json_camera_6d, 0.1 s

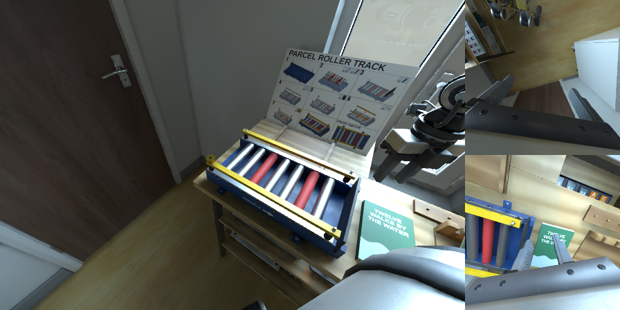R 376 52 412, 0 73 69, 100 6 -6, 39. L -428 21 135, 0 72 69, -92 27 -28, 110. Base. Head -23 44. Camera 448, 0 -73 -69
{"right": {"position": [0.376, 0.052, 0.412], "rotation": [0.085, -0.686, 0.723, 0.996, 0.061, -0.060], "gripper": 0.039}, "left": {"position": [-0.428, 0.021, 0.135], "rotation": [0.391, 0.634, -0.668, -0.921, 0.270, -0.282], "gripper": 0.110}, "base": [0.000, 0.000, 0.000], "head": [-0.400, 0.760]}

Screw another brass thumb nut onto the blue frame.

{"right": {"position": [0.436, 0.069, 0.393], "rotation": [-0.124, -0.683, 0.720, 0.992, -0.083, 0.091], "gripper": 0.039}, "left": {"position": [-0.428, 0.020, 0.135], "rotation": [0.390, 0.634, -0.667, -0.921, 0.270, -0.282], "gripper": 0.110}, "base": [0.000, 0.000, 0.000], "head": [-0.399, 0.760]}
